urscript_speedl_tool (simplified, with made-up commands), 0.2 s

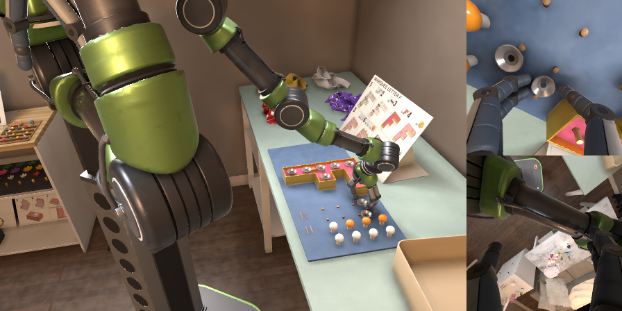R -220 137 430, 0 100 0, 89 0 -45, 126, tips 0 -75 146, 12 74 147, -12 74 147. L 378 911 1000, 1 100 -1, -57 2 82, 40, tips 0 29 145, 12 -28 147, -12 -28 146. Base. Camera 1736, -5 56 83, 100 9 0

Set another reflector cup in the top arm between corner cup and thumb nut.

right: speedl(in_tool([0.000, 0.000, 0.000, 0.00, 0.00, 0.00]), a=5)
right: rq_move(0)
right: set_thumb([0.000, 0.000, 0.000])
right: set_index([0.000, 0.000, 0.000])
right: set_middle([0.000, 0.000, 0.000])
left: speedl(in_tool([0.000, -0.001, -0.007, 0.00, 0.00, 0.00]), a=5)
left: rq_move(193)
left: set_thumb([0.000, -0.027, 0.002])
left: set_index([0.000, 0.022, 0.000])
left: set_middle([0.000, 0.021, 0.000])
set_base([0.000, 0.000, 0.00])
